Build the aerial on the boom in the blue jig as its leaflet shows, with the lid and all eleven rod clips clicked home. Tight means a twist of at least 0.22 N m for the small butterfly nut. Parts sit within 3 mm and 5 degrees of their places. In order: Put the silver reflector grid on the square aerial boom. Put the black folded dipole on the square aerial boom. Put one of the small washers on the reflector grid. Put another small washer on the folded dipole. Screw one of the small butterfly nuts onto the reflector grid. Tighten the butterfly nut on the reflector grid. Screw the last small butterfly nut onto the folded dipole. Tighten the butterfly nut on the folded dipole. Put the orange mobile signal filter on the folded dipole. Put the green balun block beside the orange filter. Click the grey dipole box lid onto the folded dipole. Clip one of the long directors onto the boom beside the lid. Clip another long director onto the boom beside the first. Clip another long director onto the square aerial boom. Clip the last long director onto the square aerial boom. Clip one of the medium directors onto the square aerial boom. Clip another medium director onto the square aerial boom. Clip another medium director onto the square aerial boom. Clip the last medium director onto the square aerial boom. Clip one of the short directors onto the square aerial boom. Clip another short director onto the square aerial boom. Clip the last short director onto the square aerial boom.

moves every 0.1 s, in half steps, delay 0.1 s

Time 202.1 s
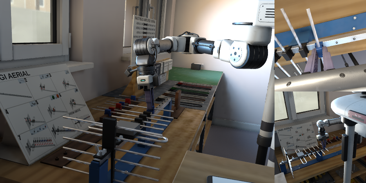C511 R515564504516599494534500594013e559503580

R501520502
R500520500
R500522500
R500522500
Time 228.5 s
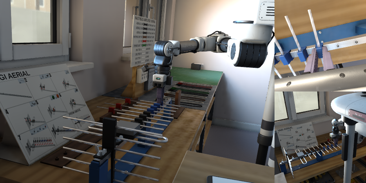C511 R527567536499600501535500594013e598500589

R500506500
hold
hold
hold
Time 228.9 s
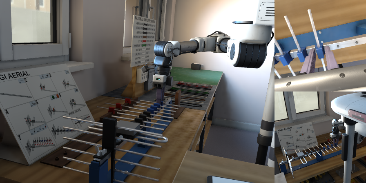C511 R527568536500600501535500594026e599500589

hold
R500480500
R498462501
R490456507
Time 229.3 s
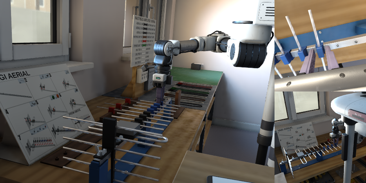C511 R527565536499600501535500594026e599500589

R477462515499500498503
R449472532
R424486549500500500500
R408502558
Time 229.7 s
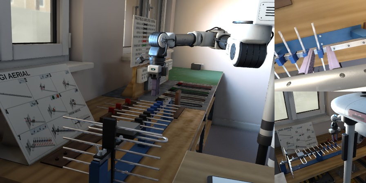C511 R519558541500600500535500594029e596496589

R402514563e439516496
R400522564e438522495
R400530564e435524492
R403538564
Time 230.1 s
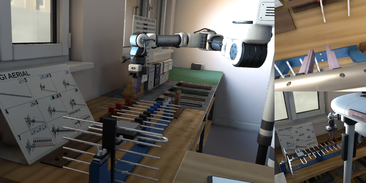C511 R499561553500600500535500594029e584498588

R404542562501498502500
R411548558
R419550552
R442550537
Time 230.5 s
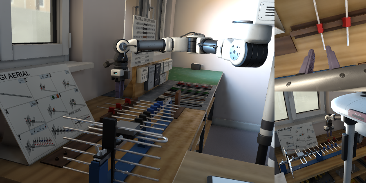C511 R480569566501600499534500594029e569503584

R463544524
R484528512
hold
hold
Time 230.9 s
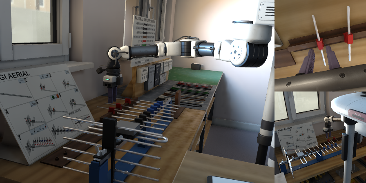C511 R473577570500600500534500594029e562508581

hold
R498522501
R498542501
R497548500
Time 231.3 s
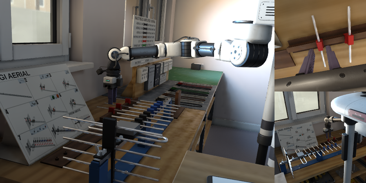C511 R473579570500600500534500594029e562509581

R500538500
R500522500
hold
hold
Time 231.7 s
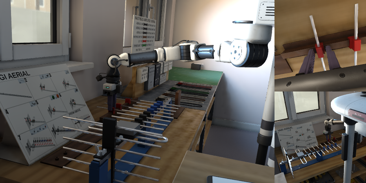C511 R473586570500600500534500594029e561513581

hold
R500500500500500500471
hold
hold
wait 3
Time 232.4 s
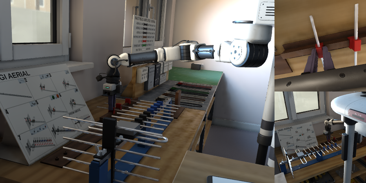C511 R473586570500600500534500594013e561513581

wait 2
R500488500
R502476499
R509462495
R520452490
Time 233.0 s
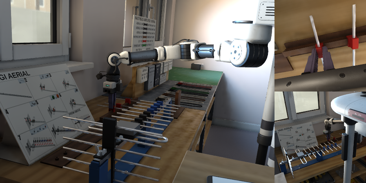C511 R473583570500600500534500594013e561511581

R544440481
R569436472
R589438465e577468524
R598444460e581472521
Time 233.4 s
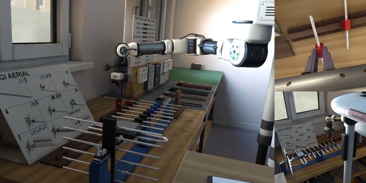C511 R484570566499600501534500594013e570505584

R604452458e583476517
R607456456
R610462453
R610470453
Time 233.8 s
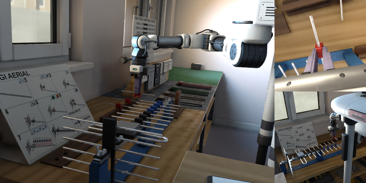C511 R505561557499600501534500594013e587499588

R605480457
R595490460
R572504470
R547516479
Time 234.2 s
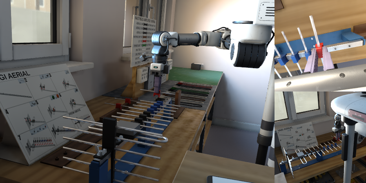C511 R526557548499600501534500594013e605495589

R523514490
R508506497499500498500
hold
hold
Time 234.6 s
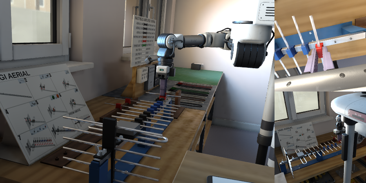C511 R530559547500600500534500594013e610496588

R500516500e498516501
R500530500500502500500
R500530500
R500522500
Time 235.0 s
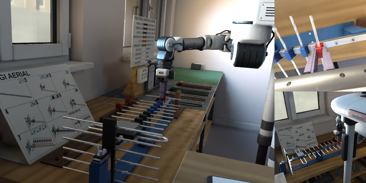C511 R530563547500600500535500594013e610499588

R501520502
R500520500
R500520500
R500522500
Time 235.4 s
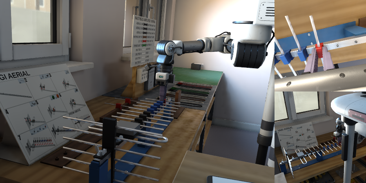C511 R531566547500600500535500594013e610500589

R500522500
R500522500
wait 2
R500514500
R500506500500500500513
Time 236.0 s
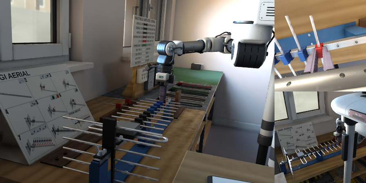C511 R531567547500600501535500594013e610501589

hold
hold
hold
hold
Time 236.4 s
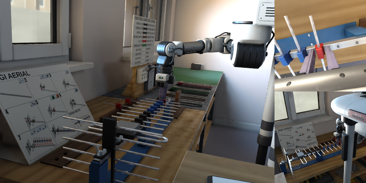C511 R531567547500600501535500594026e610501589

R500498500
hold
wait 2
R500482500
R498464501
